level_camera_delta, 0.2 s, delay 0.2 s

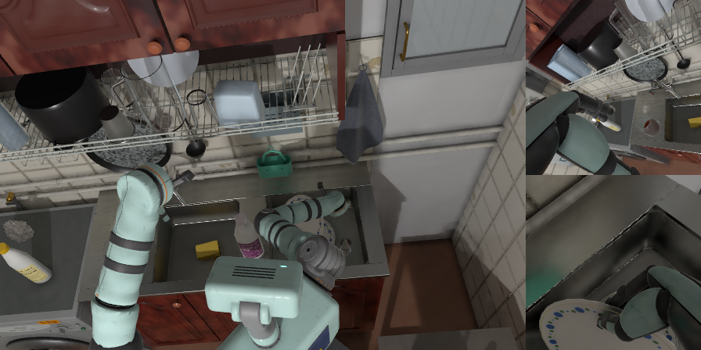R -21 1545 905, -78 58 23, 62 67 42, 0, tips 13 33 104, 18 41 105, 1 47 103. L -347 779 483, 0 100 0, 73 0 -68, 81, tips 13 10 103, 18 -89 104, 3 -89 105. Camera 2485, -12 82 57, 99 14 0

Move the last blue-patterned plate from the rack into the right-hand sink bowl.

R491553498499498506501t508530483i498480489m503489494 L500500500500500500500
